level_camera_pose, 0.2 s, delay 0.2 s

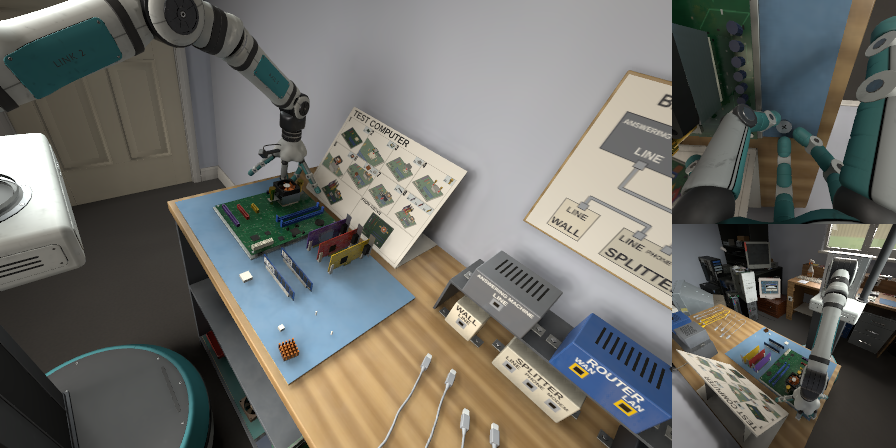R -68 559 892, 0 100 0, 20 0 98, 24, tips 0 -20 146, 113 -36 129, 12 16 146, -11 16 146, -112 -36 130. Base. Camera 581, 11 62 77, 99 -17 0
R483640473500600500520500598024t500500500i500500500m500500500r500500500l500500500 B500500500

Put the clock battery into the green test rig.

R483640473500600500520500598015t500505500m497497500r502497500l498499498
